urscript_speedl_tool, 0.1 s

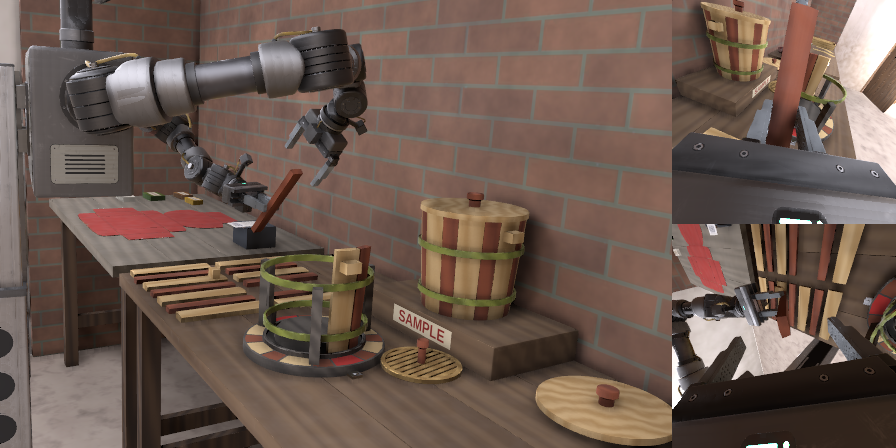R -67 162 1519, -47 76 45, 56 65 -52, 110. L -151 284 1599, 72 17 -67, -69 1 -73, 31. Base. Camera 1311, 1 20 98, 100 -6 0

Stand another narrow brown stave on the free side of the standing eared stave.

speedl(in_tool([0.004, 0.000, 0.099, 0.00, 0.00, 0.00]), a=5) # right
rq_move(93) # right
speedl(in_tool([0.000, 0.000, 0.000, 0.00, 0.00, 0.00]), a=5) # left
rq_move(255) # left
set_base([0.000, 0.000, 0.00])
